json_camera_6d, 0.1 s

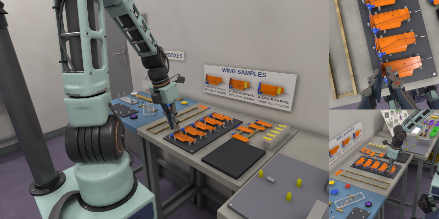R 38 63 824, 27 84 47, 67 19 -72, 12. Base. Camera 423, -7 -92 -38
{"arm": {"position": [0.038, 0.063, 0.824], "rotation": [0.690, -0.507, 0.516, 0.672, 0.187, -0.716], "gripper": 0.012}, "base": [0.000, 0.000, 0.000]}

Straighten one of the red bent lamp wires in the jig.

{"arm": {"position": [0.044, 0.060, 0.817], "rotation": [0.607, -0.518, 0.602, 0.757, 0.149, -0.636], "gripper": 0.030}, "base": [0.000, 0.000, 0.000]}
